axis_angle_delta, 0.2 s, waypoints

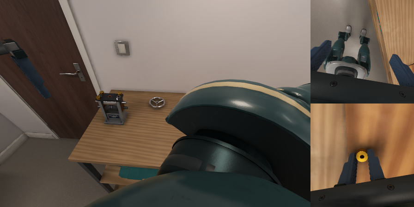R -75 -618 28, 0 0 -100, 82 -58 1, 21. L 351 -32 445, 0 0 -100, 0 -100 0, 110. Base. Head -54 41. Camera 78 -68 572, 44 -61 -66, -81 -58 0

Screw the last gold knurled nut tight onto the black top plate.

right position: 4.9 2.1 3.1; rotation: -0.02 0.00 1.00 5.4; gripper: 0.8
left position: 0.0 0.0 0.0
base: -0.1 0.0 0.0
